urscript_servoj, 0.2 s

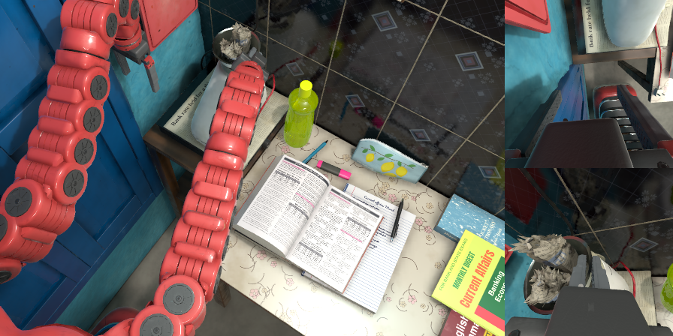R joints 16 29 -18 3 6 -14 25, 904 41 315, 77 37 -53, 9 -87 -48, 7. L joints -32 36 24 5 -14 -40 -21, 677 224 330, 0 0 -100, 0 -100 0, 80. Torso joints 684. Camera 256 -371 1250, 36 23 -90, 55 -83 1
servoj([0.2774, 0.5022, -0.3137, 0.0505, 0.1005, -0.2362, 0.4347]) # right
rq_move(232) # right
servoj([-0.5607, 0.6212, 0.4155, 0.0790, -0.2473, -0.6911, -0.3700]) # left
rq_move(0) # left
set_torso([0.684])

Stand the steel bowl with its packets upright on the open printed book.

servoj([0.3375, 0.4728, -0.3545, 0.1081, 0.0463, -0.2898, 0.4536]) # right
rq_move(255) # right
servoj([-0.5626, 0.6208, 0.4169, 0.0799, -0.2470, -0.6915, -0.3713]) # left
